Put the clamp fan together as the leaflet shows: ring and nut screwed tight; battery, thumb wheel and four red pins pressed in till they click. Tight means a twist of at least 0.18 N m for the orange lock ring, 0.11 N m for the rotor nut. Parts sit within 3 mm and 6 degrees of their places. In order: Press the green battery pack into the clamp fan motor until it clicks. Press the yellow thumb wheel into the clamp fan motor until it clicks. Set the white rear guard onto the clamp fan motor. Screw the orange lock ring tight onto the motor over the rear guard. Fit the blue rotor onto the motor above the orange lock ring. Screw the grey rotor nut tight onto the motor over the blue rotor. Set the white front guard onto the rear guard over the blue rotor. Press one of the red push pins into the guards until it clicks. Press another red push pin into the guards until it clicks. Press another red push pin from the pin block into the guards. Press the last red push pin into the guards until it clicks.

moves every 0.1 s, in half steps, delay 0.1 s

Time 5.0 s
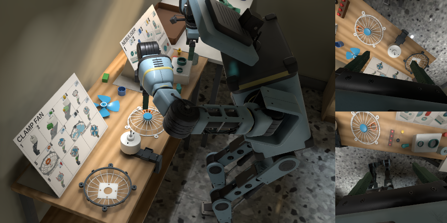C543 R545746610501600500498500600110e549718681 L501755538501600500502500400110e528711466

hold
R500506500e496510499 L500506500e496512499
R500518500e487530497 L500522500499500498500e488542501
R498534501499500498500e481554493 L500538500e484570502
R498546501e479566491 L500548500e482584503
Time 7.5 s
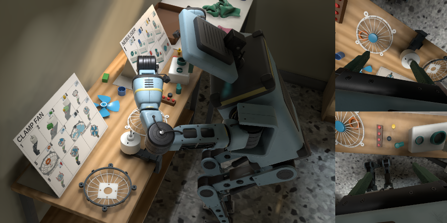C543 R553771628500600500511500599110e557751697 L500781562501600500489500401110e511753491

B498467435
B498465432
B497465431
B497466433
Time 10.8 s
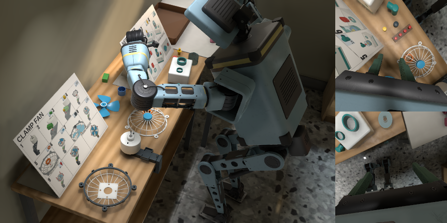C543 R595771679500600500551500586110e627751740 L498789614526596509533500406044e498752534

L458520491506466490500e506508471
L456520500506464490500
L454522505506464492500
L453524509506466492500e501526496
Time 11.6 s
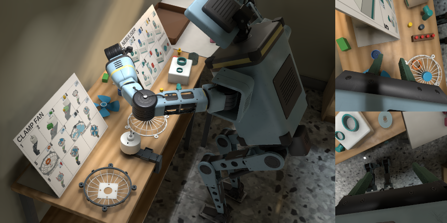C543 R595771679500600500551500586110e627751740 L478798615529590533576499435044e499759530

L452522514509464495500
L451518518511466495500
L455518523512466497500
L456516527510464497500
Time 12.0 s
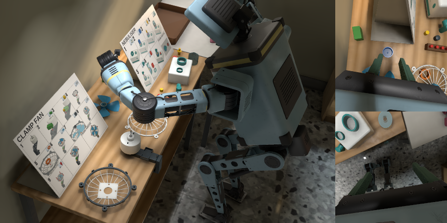C543 R595771679500600500551500586110e627751740 L468802619522586546591499458044e499762530

L459512532510464497500
L461510538512464499500
L462508542513464501500
L463508544512464499500e497502518
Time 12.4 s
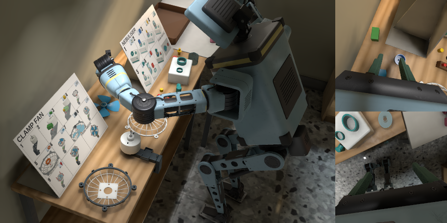C543 R595771679500600500551500586110e627751740 L459805626510582557599500484044e499765533

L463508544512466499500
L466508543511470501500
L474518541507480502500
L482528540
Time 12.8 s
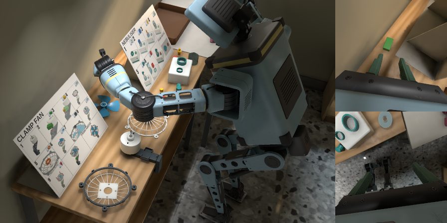C543 R595771679500600500551500586110e627751740 L451807636496577564600500507044e498766539

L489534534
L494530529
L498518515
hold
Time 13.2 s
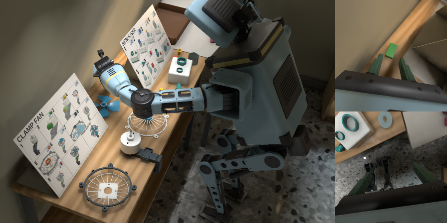C543 R595771679500600500551500586110e627751740 L449813643495576564600500509044e498769545

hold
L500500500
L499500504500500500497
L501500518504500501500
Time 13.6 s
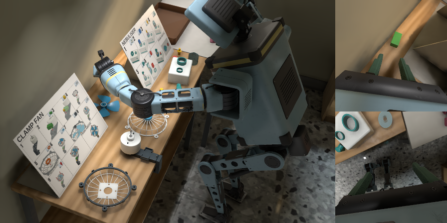C543 R595771679500600500551500586110e627751740 L449814643494576564600500509044e498769546

L502502537511500501500
L503504549515500502500
L502504551515498502500
L504504551515498502500
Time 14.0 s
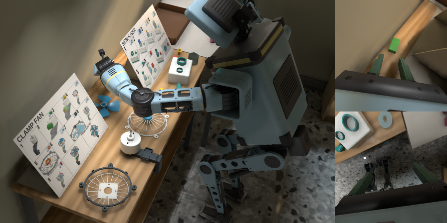C543 R595771679500600500551500586110e627751740 L450814651494571570600500509041e498772551

L503504547515498502500
L502512537513500501500
L499518525511500501500
L497520518
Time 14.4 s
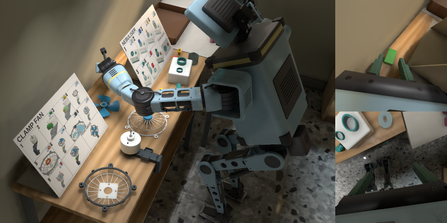C543 R595771679500600500551500586110e627751740 L450816660493563577600500510041e499776556

L498522515
L498520515
L499520513
L500512506
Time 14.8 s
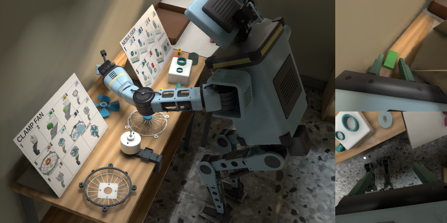C543 R595771679500600500551500586110e627751740 L450820664492562578600500510041e501779560

L501504502
hold
L500500500500500500460
hold
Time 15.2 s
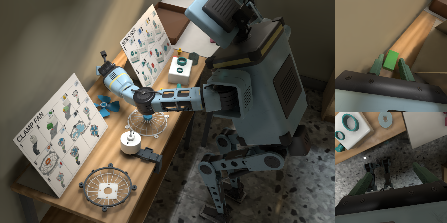C543 R595771679500600500551500586110e627751740 L450821664492562578600500510037e501779561

hold
hold
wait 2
L500486492
L501472481
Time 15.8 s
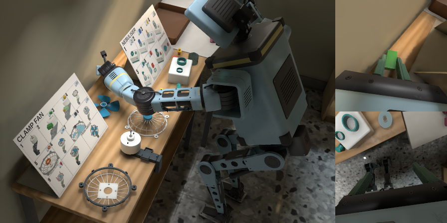C543 R595771679500600500551500586110e627751740 L450821664492562578600500510027e500779560

L504460463
L506458446502500499500
L506454434
L509448429
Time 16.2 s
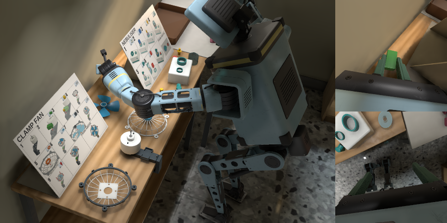C543 R595771679500600500551500586110e627751740 L450813655492562578599500510027e499775546

L511438428
L513430428
L515424427e507458427
L521424426499504498500
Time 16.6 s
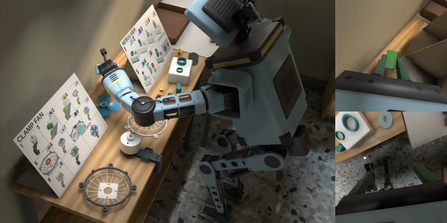C543 R595772679500600500551500586110e627751740 L453799639492562578599500510027e500768529

L535446417499506498500
L550470411502510499500
L559486406502510499500
L561488406499510498500
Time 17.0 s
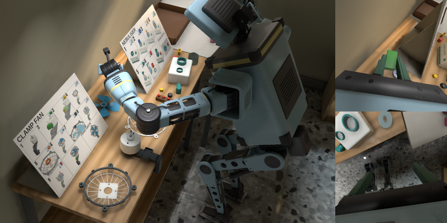C543 R595771679500600500551500586110e627751740 L461789621495561579600500506027e507764510

L561490406499512498500
L561490406500512500500
L559490406500510500500
L559492406499510498500
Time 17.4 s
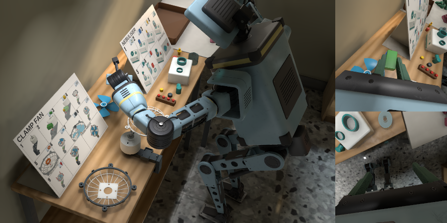C543 R595771679500600500551500586110e627751740 L474787600501562579600501499027e520760492

L558496405499512498500
L556500403500512500500
L555504401500510500500
L555506399499510498500e586466451
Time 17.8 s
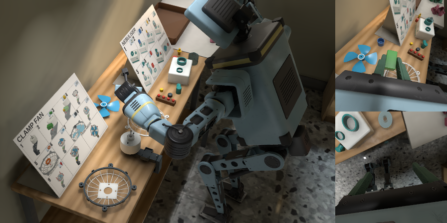C543 R595771679500600500551500586110e627751740 L487786580507562578600501491027e538753478

L555506399499512498500e584474460
L553508402502512499500
L553508402500510500500
L553506400500510500500
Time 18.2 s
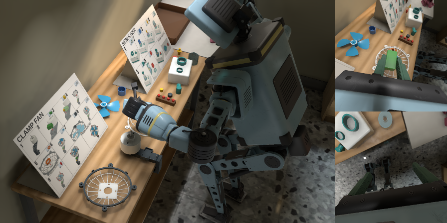C543 R595771679500600500551500586110e627751740 L499788559513562578599500484027e557747470

L550508398500512500500
L545514400499512498500
L523522406499510498500e538502494
L502530410500508500500
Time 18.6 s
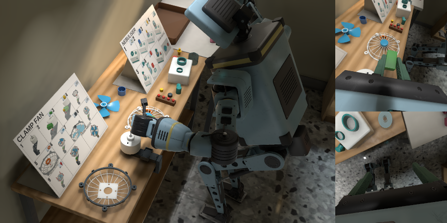C543 R595771679500600500551500586110e627751740 L509790538519562576597500477027e570744468

L488536414500510500500
L485540417498510499500
L483544426498508501500
L484546436498508501500
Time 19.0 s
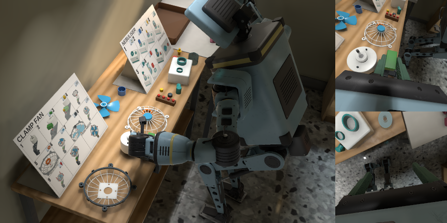C543 R595771679500600500551500586110e627751740 L507797520524562575595500470027e567746468

L490546457
L496540478498504501500
L498524494500504500500
hold
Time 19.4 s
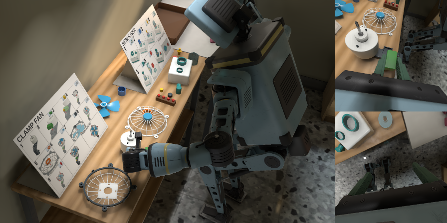C543 R595771679500600500551500586110e627751740 L505806512526562574594500467027e563747469

L500502500
hold
L501500502
L501504518
L502510537
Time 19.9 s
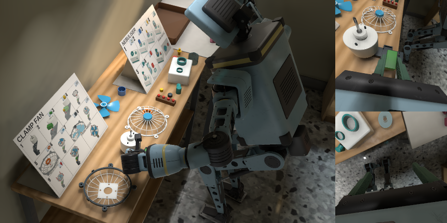C543 R595771679500600500551500586110e627751740 L505807512527562574594500466027e563747469

L503514547
L503516549e496506501
L502520535e496508501
L501522518e490510501
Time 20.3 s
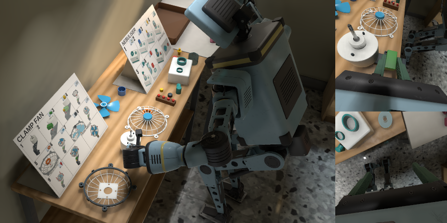C543 R595772679500600500551500586110e627751740 L505810522527562574594500466027e561748469

L500518506
L500516500
L502516499
L502518501
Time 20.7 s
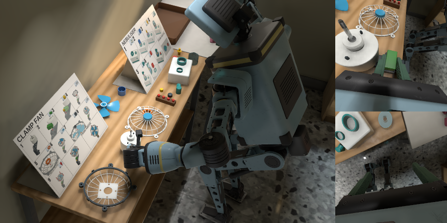C543 R595772679501600500551500586110e627750740 L505814523527562574594500466027e560749469

L502518501
L502520501
L503522503
L503520503
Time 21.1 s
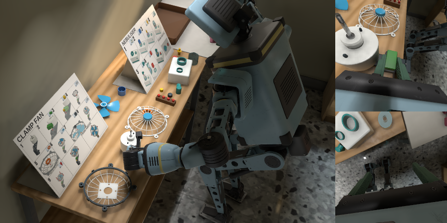C543 R596771679500600500551500586110e627750740 L505815523527561575594500466027e559750469

L502512501
L502504501
L502500501
L502496501
hold
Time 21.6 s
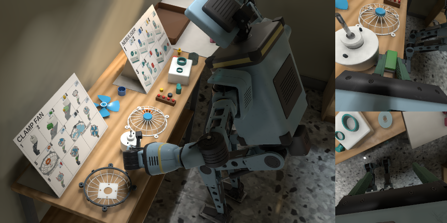C543 R595771679501600500551500586110e627750740 L505815523527561574594500466027e560749469

L502494501
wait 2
L502496501
L502500501500502500510
L502500501500502500505
hold
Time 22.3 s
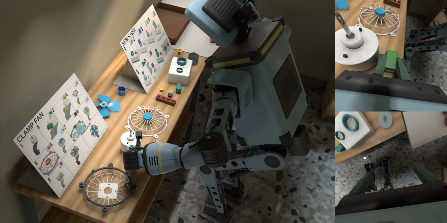C543 R595771679500600500551500586110e627750740 L506815524527561574594500466032e559749469

hold
L499496498
L499478498
L500456500
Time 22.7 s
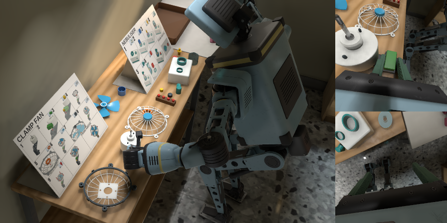C543 R595771679500600500551500586110e627750740 L505813523527561574594500466032e560749469

L502432506496502501503
L502418516492504502500
L507432546487508506500e508494500
L512458578481512507500e488500503
